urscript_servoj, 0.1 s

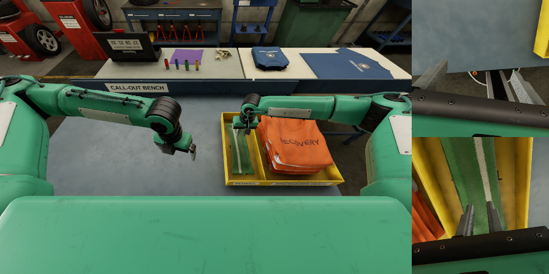R joints 81 41 -105 103 -102 72 66, 552 -187 894, 0 0 -100, 1 100 0, 22. L joints 86 36 -93 136 84 -89 85, 363 104 1034, 0 1 -100, -26 -96 -1, 110. Torso joints 718. Base. Head 0 56. Camera 127 0 1497, 56 0 -83, 0 -100 0
servoj([1.4122, 0.7116, -1.8249, 1.7982, -1.7844, 1.2480, 1.1436]) # right
rq_move(205) # right
servoj([1.5063, 0.6332, -1.6254, 2.3778, 1.4650, -1.5506, 1.4803]) # left
rq_move(0) # left
set_torso([0.718])
set_base([0.000, 0.000, 0.0000])
set_head([0.0007, 0.9761])

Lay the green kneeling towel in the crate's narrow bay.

servoj([1.4010, 0.7297, -1.8322, 1.8420, -1.8087, 1.2446, 1.1747]) # right
servoj([1.5128, 0.7829, -1.6193, 2.4312, 1.4737, -1.5500, 1.3397]) # left
set_base([0.000, 0.000, 0.0001])
